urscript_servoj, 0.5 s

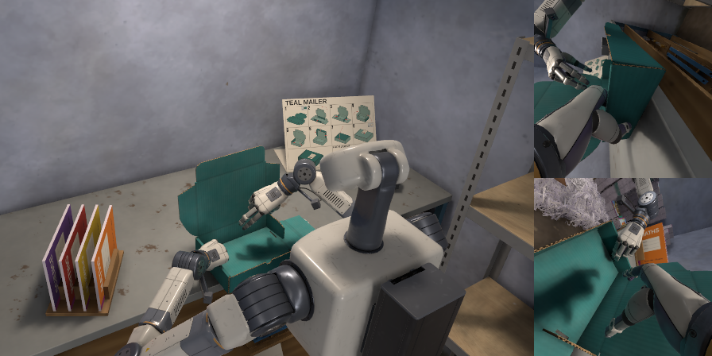R joints 41 27 -30 102 69 -81 -67, 568 -89 963, 46 10 -88, -19 98 1, 96, tips 15 -13 123, 24 106 124, 6 106 126, -10 40 66, -22 39 60. L joints 28 43 -47 111 55 -38 -57, 545 89 869, 67 -12 -73, 2 99 -14, 3, tips 14 -33 123, 23 -51 125, 5 -51 125, -10 -44 56, -22 -42 50. Torso joints 702. Base. Camera -474 625 1923, 69 -49 -54, -53 -84 8
servoj([0.7149, 0.4761, -0.5206, 1.7879, 1.2095, -1.4150, -1.1733]) # right
rq_move(0) # right
set_thumb([0.015, -0.013, 0.123]) # right
set_index([0.024, 0.106, 0.124]) # right
set_middle([0.006, 0.106, 0.126]) # right
set_ring([-0.010, 0.040, 0.066]) # right
set_little([-0.022, 0.039, 0.060]) # right
servoj([0.4890, 0.7450, -0.8145, 1.9402, 0.9650, -0.6558, -0.9951]) # left
rq_move(247) # left
set_thumb([0.014, -0.033, 0.123]) # left
set_index([0.023, -0.051, 0.125]) # left
set_middle([0.005, -0.051, 0.125]) # left
set_ring([-0.010, -0.044, 0.056]) # left
set_little([-0.022, -0.042, 0.050]) # left
set_torso([0.702])
set_base([0.000, 0.000, 0.0000])

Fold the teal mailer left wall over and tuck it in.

servoj([0.5203, 0.7014, -0.3134, 2.0248, 1.3942, -1.4817, -0.9315]) # right
set_thumb([0.015, -0.012, 0.123]) # right
set_index([0.023, 0.105, 0.125]) # right
set_little([-0.021, 0.039, 0.060]) # right
servoj([0.5149, 0.7849, -0.8465, 1.9232, 1.1110, -0.6125, -1.1250]) # left
rq_move(254) # left
set_thumb([0.020, -0.070, 0.104]) # left
set_index([0.018, -0.030, 0.115]) # left
set_middle([0.005, -0.034, 0.114]) # left
set_ring([-0.010, -0.043, 0.056]) # left
set_little([-0.022, -0.042, 0.051]) # left
set_base([0.000, 0.000, -0.0001])
